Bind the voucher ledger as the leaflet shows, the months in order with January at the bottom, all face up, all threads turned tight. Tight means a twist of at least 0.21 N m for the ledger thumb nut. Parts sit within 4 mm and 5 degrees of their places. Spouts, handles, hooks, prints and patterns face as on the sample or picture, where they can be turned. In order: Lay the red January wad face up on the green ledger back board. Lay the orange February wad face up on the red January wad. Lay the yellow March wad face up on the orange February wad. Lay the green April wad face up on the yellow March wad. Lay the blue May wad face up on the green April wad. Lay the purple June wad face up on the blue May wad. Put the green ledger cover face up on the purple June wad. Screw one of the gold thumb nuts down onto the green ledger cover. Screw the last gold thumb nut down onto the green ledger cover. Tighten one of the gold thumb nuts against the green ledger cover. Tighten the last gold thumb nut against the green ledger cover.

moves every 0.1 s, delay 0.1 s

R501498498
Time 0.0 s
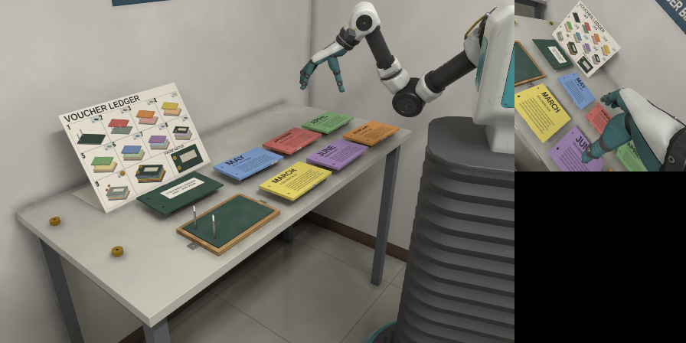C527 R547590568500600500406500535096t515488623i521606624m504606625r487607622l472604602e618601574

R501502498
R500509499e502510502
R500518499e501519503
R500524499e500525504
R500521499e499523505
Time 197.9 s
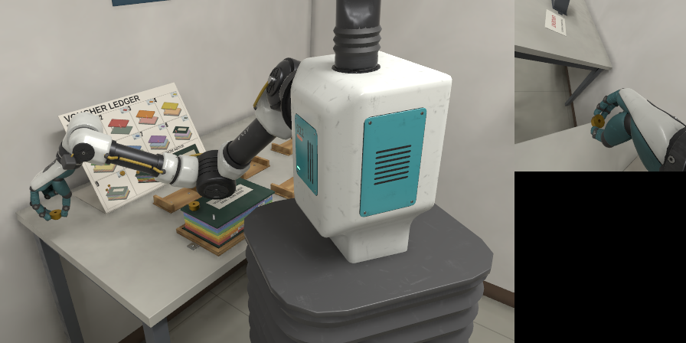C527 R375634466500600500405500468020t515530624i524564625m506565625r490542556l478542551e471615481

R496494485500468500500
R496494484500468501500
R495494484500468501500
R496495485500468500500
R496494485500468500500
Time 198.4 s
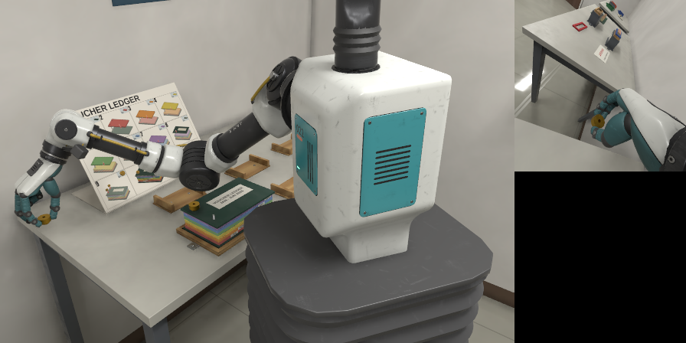C527 R372632459500600501434500425020t515530624i524564625m506565625r490542556l478542551e460608476

R496494484500468500500
R496494485500468500500
R496495486500470500500
R497495487500473501500
R499495490500480501500
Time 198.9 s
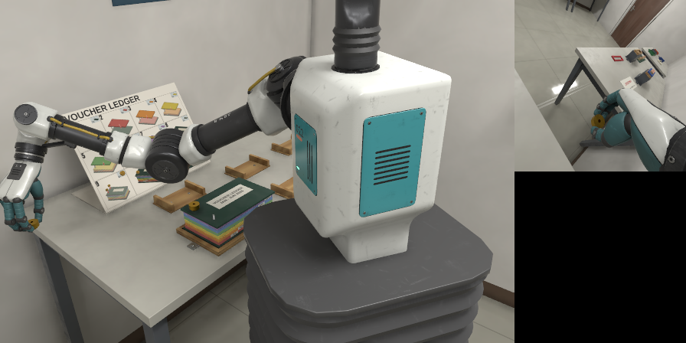C527 R369631452500600500484500401020t515530624i524564625m506565625r490542556l478542551e446593463

hold
Rt501512496i499494498m500493497r499501499
Rt500510497i499496499m500494498
hold
hold
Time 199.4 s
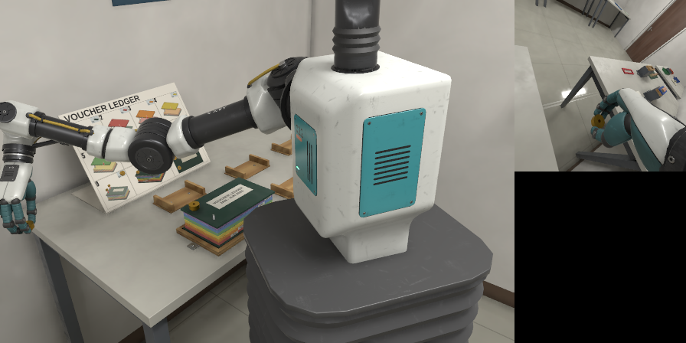C527 R368630450500600500496500400020t515529624i524564625m506565625r490543556l478542551e444589461

hold
hold
hold
R503498499
hold
R502498499
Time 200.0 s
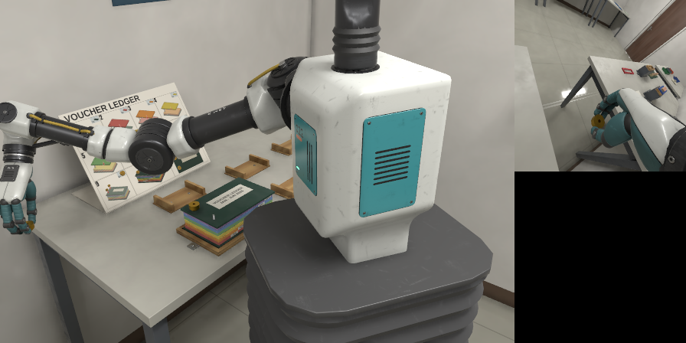C527 R369631450500600500496500400020t515529624i524565625m506565625r489543556l478542551e444590461

hold
hold
B495503496
B486509489
B476515482
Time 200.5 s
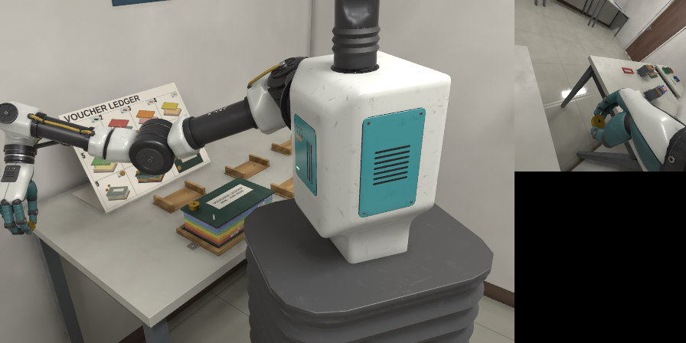C527 R371631452500600500495500400020t515529624i524565625m506565625r489543556l478542551e448590462

B466521475
B459526470
B453530465
Rt501513496i500494498m500493497 B448533461
Rt501514496m499492497 B445535458
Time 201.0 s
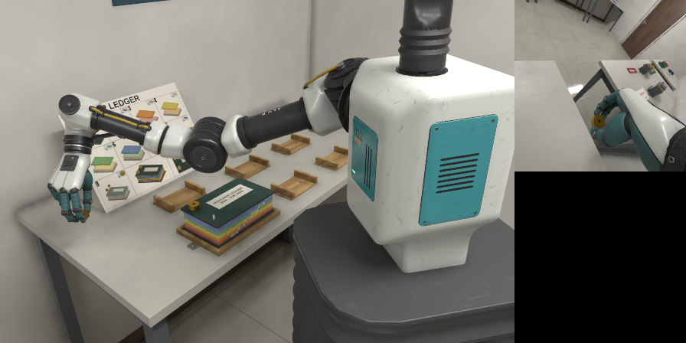C527 R404631463500600500483500401020t515529624i524564625m506565625r489543556l478542551e481590464

Rt501510498i500496499m499494498 B446535459
B446535459
Ri499496499m500494498 B449533461
B454530465
B459526469
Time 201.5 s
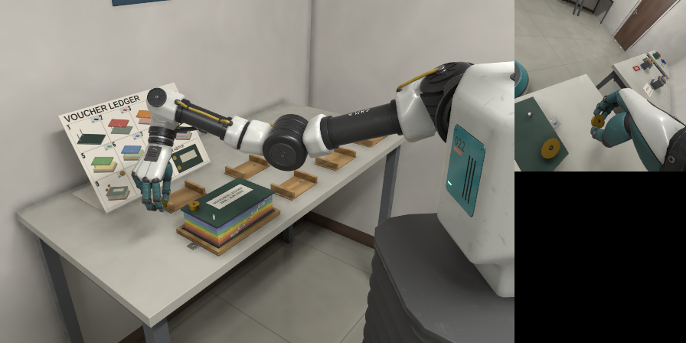C527 R447630471499600500468500405020t515529624i524565625m505565625r489543556l478542551e522589461

B467521475
B476515482
B486509489
hold
hold
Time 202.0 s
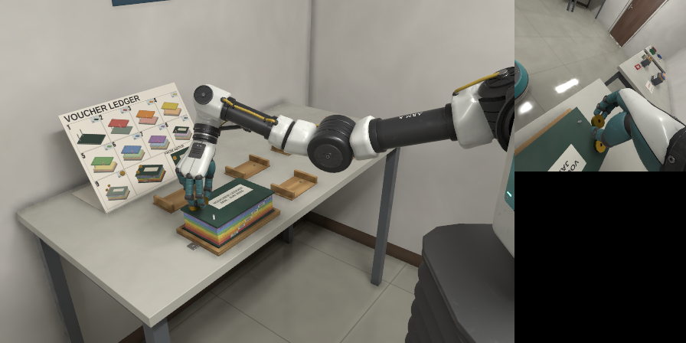C527 R465630473499600500463500407020t515529624i524564625m506565625r489543556l478542551e538589458

hold
hold
hold
hold
hold
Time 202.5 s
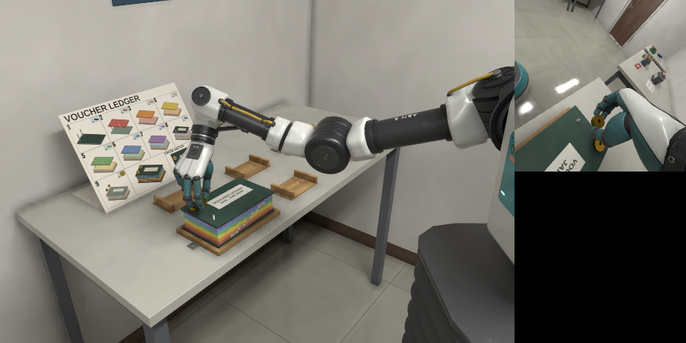C527 R464630473500600500463500407020t515529624i524564625m506565625r489543556l478542551e538590458

hold
hold
R510503496500490500500
R518507494500480500500
R519510494500479500500
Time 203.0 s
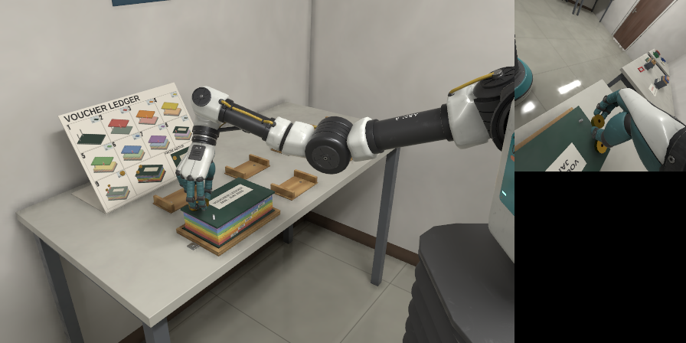C527 R467633472500600500476500403020t515529624i524564625m506565625r489543556l478542551e538590458

R514509495500485500500t500512497i499495499
R509506497500491499500t500510497i499496499
hold
R502498499
hold
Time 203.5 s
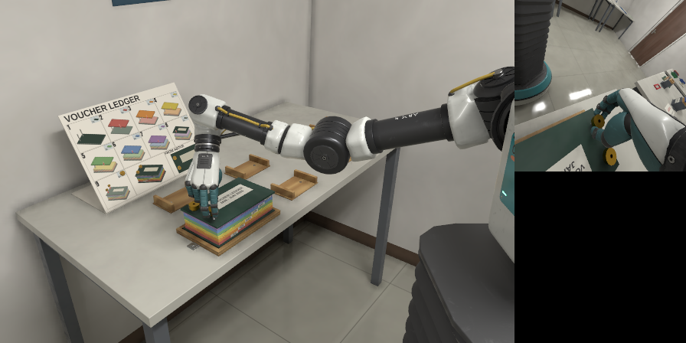C527 R470636471500600500491500400020t515529624i524565625m506565625r489543556l478542551e537589457

hold
R502497498
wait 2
R502498499
R502499499500500501500
R502500499
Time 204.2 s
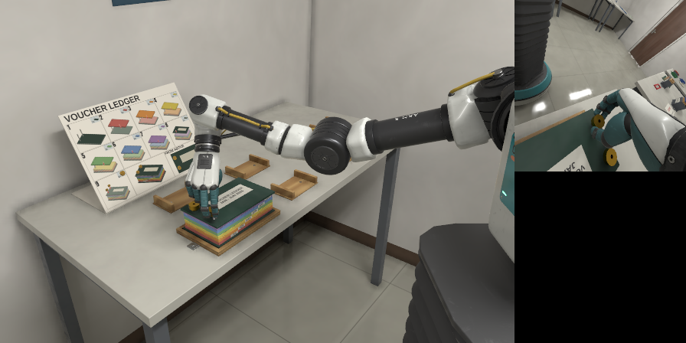C527 R470636471500600500491500400020t515529624i524565625m506565625r489543556l478542551e537590457

R502501499
R502500499
R502500498
R502500498
hold
